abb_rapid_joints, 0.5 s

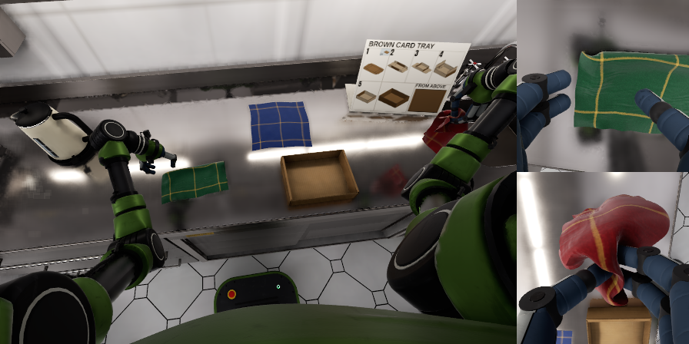R joints 52 43 80 28 -92 133, 520 -706 282, 0 -10 -99, -100 -4 0, 0, tips 0 0 142, 12 16 144, -12 14 147. L joints 15 19 86 42 -106 91, 585 280 93, 6 0 -100, 9 -100 0, 56, tips 0 37 145, 12 -35 146, -12 -36 147. Torso joints 760. Base. Camera 100 -12 847, 48 -7 -88, -15 -99 0
T_ROB_R: MoveAbsJ [51.8,42.9,79.9,28.4,-92.5,132.7], vmax, fine, tool0;
T_ROB_R: g_MoveTo 0.0;
T_ROB_R: Set_thumb [0.0,0.3,142.4];
T_ROB_R: Set_index [11.5,16.4,144.1];
T_ROB_R: Set_middle [-11.5,13.9,146.6];
T_ROB_L: MoveAbsJ [15.0,19.3,86.4,41.9,-105.5,90.8], vmax, fine, tool0;
T_ROB_L: g_MoveTo 55.6;
T_ROB_L: Set_thumb [0.0,37.1,145.3];
T_ROB_L: Set_index [11.5,-35.3,146.5];
T_ROB_L: Set_middle [-11.5,-35.8,146.7];
Set_torso [759.7];
Set_base [0.0,0.0,0.0];

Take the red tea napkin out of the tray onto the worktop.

T_ROB_R: MoveAbsJ [52.5,45.0,72.7,28.5,-88.2,130.1], vmax, fine, tool0;
T_ROB_R: Set_thumb [0.0,22.5,126.9];
T_ROB_R: Set_index [11.5,1.5,138.3];
T_ROB_R: Set_middle [-11.5,-10.7,135.3];
T_ROB_L: g_MoveTo 55.9;
T_ROB_L: Set_thumb [0.0,37.3,145.3];
T_ROB_L: Set_index [11.5,-35.7,146.5];
T_ROB_L: Set_middle [-11.5,-36.4,146.6];
Set_base [-0.1,0.0,0.0];
